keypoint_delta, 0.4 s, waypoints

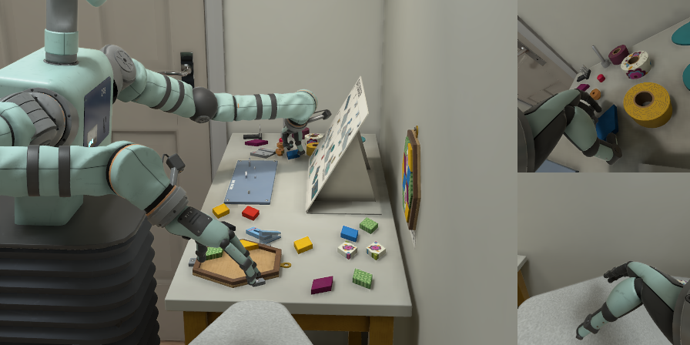R -57 502 1002, 25 91 34, 80 0 -60, 81, tips 13 -10 103, 18 89 104, 3 90 105. L 91 696 2113, 12 99 7, 52 0 -86, 28, tips 13 -11 90, 13 -67 91, 5 -37 62. Base. Camera 705, -1 34 94, 100 2 0

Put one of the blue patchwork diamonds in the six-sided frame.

R500500500499499501499499501 L500505500498501505503500497t500501500i500500500m500500500 B500500500
